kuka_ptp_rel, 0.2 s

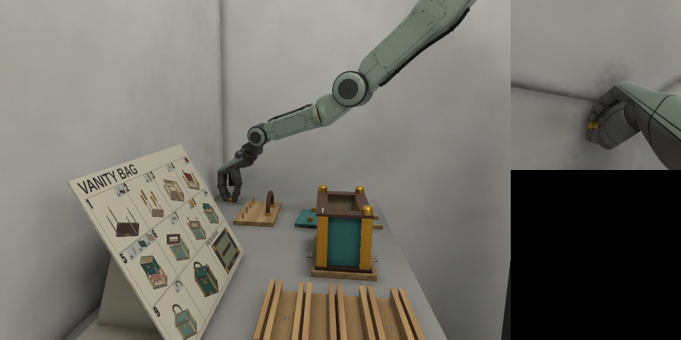R joints -9 40 31 -9 -35 15, 799 108 19, 0 1 -100, 100 -1 0, 14, tips 20 37 149, 31 70 150, 8 70 150, -13 48 79. Torso joints 784. Base. Camera -141 1121 373, 62 -76 -18, -78 -63 -1

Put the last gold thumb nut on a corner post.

PTP_REL {A1 0.03, A2 -1.29, A3 3.43, A4 0.51, A5 -2.08, A6 -0.64}
GRIP(0.3)
SET_thumb({thumb_x 1.0, thumb_y 8.1, thumb_z -2.8})
SET_index({index_x -0.8, index_y -4.2, index_z -1.4})
SET_middle({middle_x 0.0, middle_y -3.7, middle_z -2.5})
SET_ring({ring_x 0.0, ring_y 0.0, ring_z -2.0})
